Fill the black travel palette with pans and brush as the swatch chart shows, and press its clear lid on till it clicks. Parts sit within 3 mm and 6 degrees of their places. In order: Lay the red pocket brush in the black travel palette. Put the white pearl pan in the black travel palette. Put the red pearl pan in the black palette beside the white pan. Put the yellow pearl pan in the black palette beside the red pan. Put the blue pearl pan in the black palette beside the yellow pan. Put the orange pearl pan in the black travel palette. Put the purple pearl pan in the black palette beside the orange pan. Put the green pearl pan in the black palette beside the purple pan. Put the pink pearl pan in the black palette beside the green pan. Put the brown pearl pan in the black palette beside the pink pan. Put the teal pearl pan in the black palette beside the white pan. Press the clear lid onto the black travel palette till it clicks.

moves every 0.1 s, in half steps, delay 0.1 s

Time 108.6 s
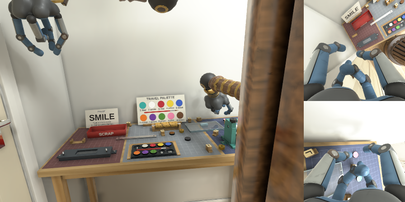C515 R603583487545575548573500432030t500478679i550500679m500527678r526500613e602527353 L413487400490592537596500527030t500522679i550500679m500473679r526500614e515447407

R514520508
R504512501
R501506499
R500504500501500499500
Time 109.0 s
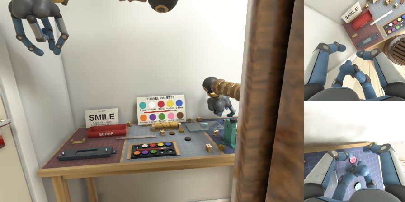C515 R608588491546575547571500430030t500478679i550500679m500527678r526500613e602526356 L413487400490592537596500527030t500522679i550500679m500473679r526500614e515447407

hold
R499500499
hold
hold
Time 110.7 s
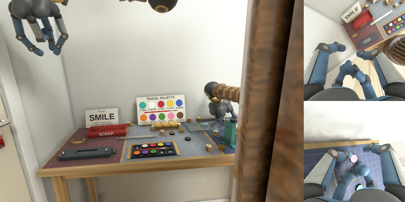C515 R610594489547574548571500430030t500478679i550500679m500527678r526500613e602526355 L413487400490592537596500527030t500522679i550500679m500473679r526500614e515447407

hold
Rt500505499m500497500
Rm500494498
Rt500505499m500494497
Rt500505499m500494497
Rt500505499m500495498
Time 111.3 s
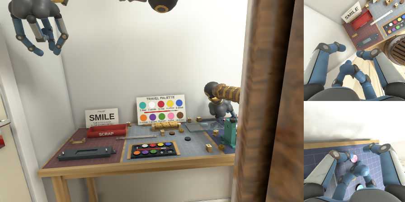C515 R610594489547574548571500430021t500483678i550500679m500523677r526500613e602526355 L413487400490592537596500527030t500522679i550500679m500473679r526500614e515447407

Rt500506498
Rt500506498m500496499
Rt500506497m500495498
Rt500506498
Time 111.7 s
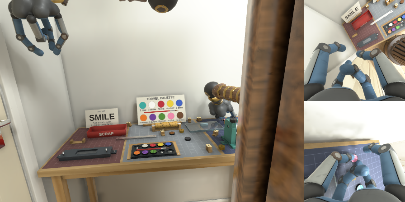C515 R610594489547574548571500430013t500488677i550500679m500520676r526500613e602526355 L413487400490592537596500527030t500522679i550500679m500473679r526500614e515447407

Rt500507497
hold
hold
hold
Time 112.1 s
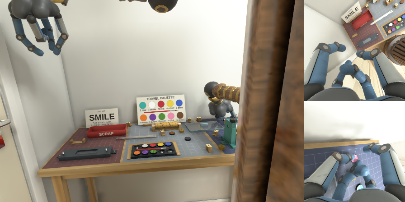C515 R610594489547574548571500430012t500489678i550500679m500520676r526500613e602526355 L413487400490592537596500527030t500522679i550500679m500473679r526500614e515447407

R501496499
R501492499
R500488497
R499482499
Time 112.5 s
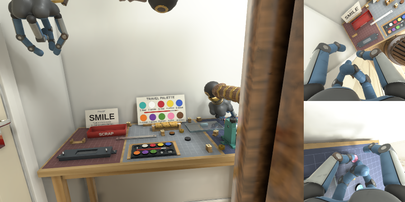C515 R610593489547574548571500430012t500489677i550500679m500521677r526500613e602526355 L413487400490592537596500527030t500522679i550500679m500473679r526500614e515447407

R497472497500498500500
R490456490500494500500
R481442482500490500500
R464434469500480500500
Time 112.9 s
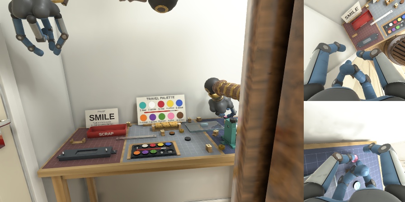C515 R609587488546575549573500432012t500489677i550500679m499521677r526500613e603527353 L413487400490592537596500527030t500522679i550500679m500473679r526500614e515447407

R446436452500470500500
R438446444500466500500
R433458442500464500500
R433470442501464499500
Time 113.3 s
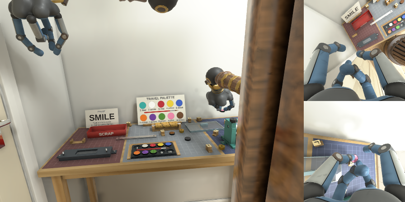C515 R599574479535575557585500447012t500489677i550500679m499521677r526500613e605528340 L413487400490592537596500527030t500522679i550500679m500473679r526500614e515447407

R433476442501462499500
R430482443500462500500
R432486441500464500500
R432490441500464500500
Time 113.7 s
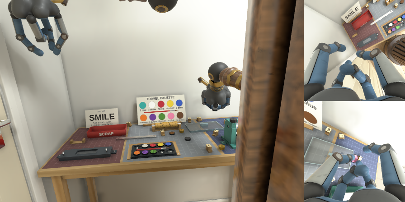C515 R583569467518574564596500473012t500489677i550500679m499521677r526500613e608528325 L413487400490592537596500527030t500522679i550500679m500473679r526500614e515447407

R432492441500462500500e526494455
R433494442499462501500
R433496442499462501500
R430498443501464501500
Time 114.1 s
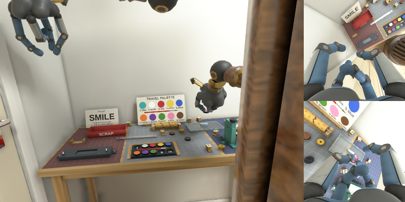C515 R568567455500575567600499501012t500489677i550500679m499521677r526500613e613526314 L413487400490592537596500527030t500522679i550500679m500473679r526500614e515447407

R429502441501464501500
R430504440500462500500
R430506440500462500500
R428510440499462501500
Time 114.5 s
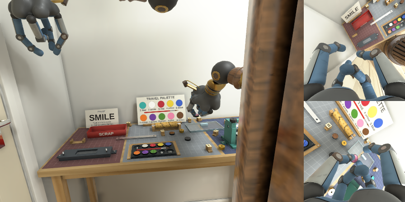C515 R552567442482574564596499528012t500489677i550500679m499521677r526500613e618524307 L413487400490592537596500527030t500522679i550500679m500473679r526500614e515447407

R426512438499462501500e524496498
R426516438499464501500e524496504
R425520437499464501500
R422524437500464500500
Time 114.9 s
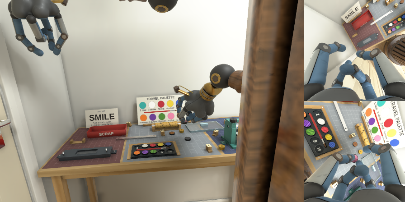C515 R535570428465575556584500554012t500489677i550500679m499521677r526500613e623523305 L413487400490592537596500527030t500522679i550500679m500473679r526500614e515447407

R425528437501466501500
R428536440500470503500
R430544443499474501500
R445548456499482501500
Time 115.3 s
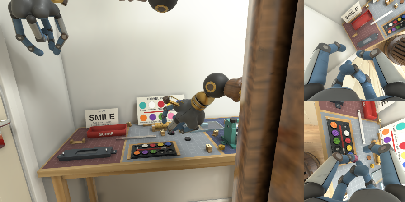C515 R518577414452574546569499573012t500489677i550500679m499521677r526500613e625523307 L413487400490592537596500527030t500522679i550500679m500473679r526500614e516447407

R464546469
R481536479500498500500
R493526490
R498516496
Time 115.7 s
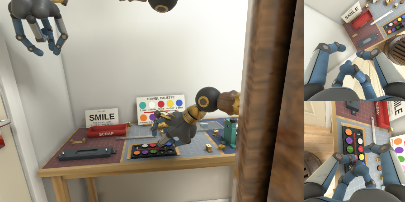C515 R509587407448574542562500578012t500489677i550500679m499521677r526500613e624524309 L413487400490592537596500527030t500522679i550500679m500473679r526500614e516447407

R501508499
hold
R500502500
hold
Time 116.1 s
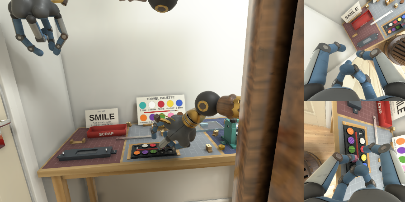C515 R509589406448574542562500578012t500489677i550500679m499521677r526500613e624524309 L413487400490592537596500527030t500522679i550500679m500473679r526500614e515447407

R501500499
hold
R501498499
hold
R503502500
R504506498
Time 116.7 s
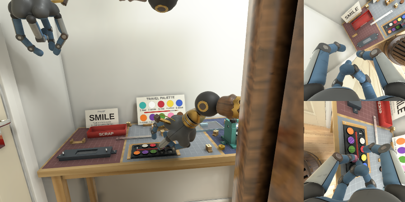C515 R509589407448574542562500578012t500489677i550500679m499521677r526500613e624524309 L413487400490592537596500527030t500522679i550500679m500473679r526500614e515447407

R504510498
R503510497
R501508499
R501506499
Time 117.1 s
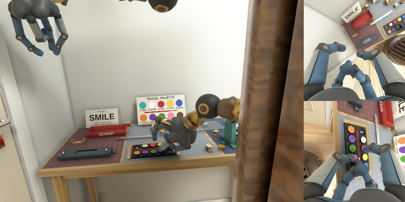C515 R510592407448574542562500578012t500489677i550500679m499521677r526500613e624524309 L413487400490592537596500527030t500522679i550500679m500473679r526500614e515447407

R500504500
R501504499
hold
hold
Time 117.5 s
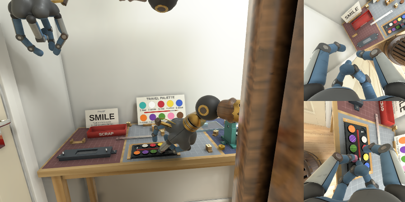C515 R510593407448574542562500578012t500489677i550500679m500521677r526500613e624524309 L413487400490592537596500527030t500522679i550500679m500473679r526500614e515447407

hold
Rt500496500m500503500
hold
hold
Rt500496500m500503500
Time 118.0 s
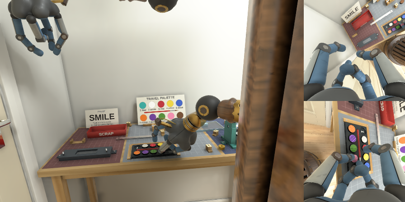C515 R510593407448574542562500578016t500487677i550500679m500522676r526500613e624524309 L413487400490592537596500527030t500522679i550500679m500473679r526500614e515447407

Rt500496500m500505501
Rt500495501m500504502
Rt500495502m500502502
Rt500496501
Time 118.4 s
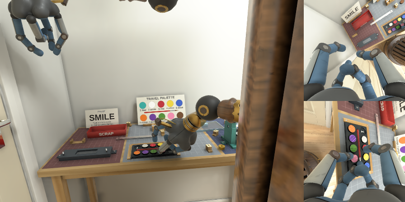C515 R510593407448574542562500578025t500482677i550500679m500527677r526500613e624524309 L413487400490592537596500527030t500522679i550500679m500473679r526500614e515447407

hold
Rt500499500
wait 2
R500494500
R500490500
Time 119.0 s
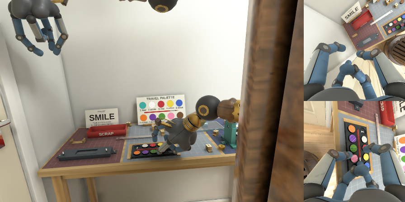C515 R510593407448574542562500578030t500478679i550500679m500527679r526500613e624524309 L413487400490592537596500527030t500522679i550500679m500473679r526500614e515447407

R501482501
R504478507500498500500
R511478527499496499500
R518480550499496499500
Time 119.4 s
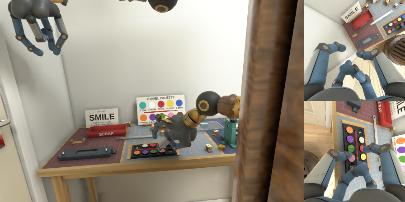C515 R510589408448575541562500579030t500478679i550500679m500527679r526500613e624524309 L413487400490592537596500527030t500522679i550500679m500473679r526500614e515447407

R525482573499496499500
R531484587497494497500
R532488594497492497500
R532494594498492496500
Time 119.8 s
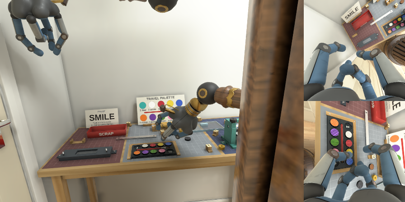C515 R515585425447576538558500581030t500478679i550500679m500527679r526500613e620526316 L413487400490592537596500527030t500522679i550500679m500473679r526500614e515447407

R531498592498494496500
R531500587498496496500
R526504571499496499500
R520508552499498499500
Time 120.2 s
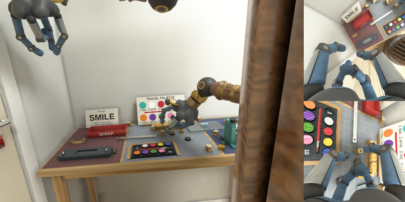C515 R522586445447578534554500584029t500478679i550500679m500527679r526500613e612528329 L413487400490592537596500527030t500522679i550500679m500473679r526500614e515447407

R512510531
R508510515501500499500
R503508506
R501506499
